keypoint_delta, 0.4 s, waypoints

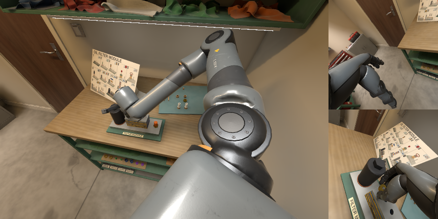R -199 506 429, -1 100 0, -39 0 92, 20, tips 16 28 124, 25 63 125, 6 65 125, -13 40 66. L -548 369 48, 0 100 0, 74 0 -67, 96, tips 17 13 122, 29 -106 123, 6 -107 125, -18 -107 121. Base. Head -48 48. Camera 623, 0 74 67, 100 0 0

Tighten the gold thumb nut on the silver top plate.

R499501502484500514516500485t502516495i499493498m500493496r500500497 L500500500
